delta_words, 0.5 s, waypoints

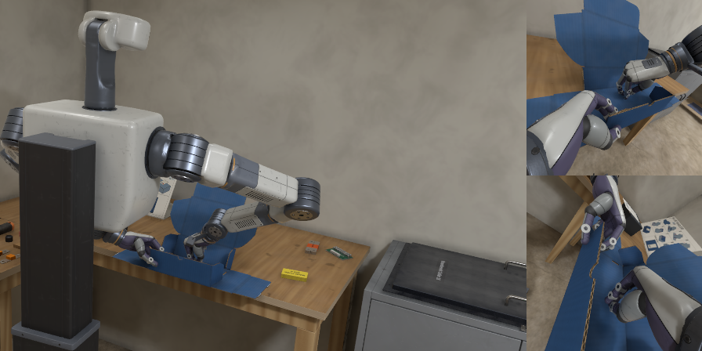R -147 763 1654, 7 98 20, -75 -8 66, 0, tips 12 41 122, 23 43 123, 6 51 126, -10 42 60, -22 40 55. L -264 749 1610, 65 62 -44, -55 0 -83, 4, tips 14 -39 121, 23 -59 123, 6 -56 120, -10 -41 57, -22 -41 52. Base. Camera 1630, 3 26 97, 99 -10 0

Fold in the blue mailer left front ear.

R right 1 down 7 near 2 tipaway 0t501500500i503507503m499499499r500500500l501500499 L left 29 up 4 away 18 ccw 1 open 1t500500500i500500500m500500501r500500500l500500500 B499500500
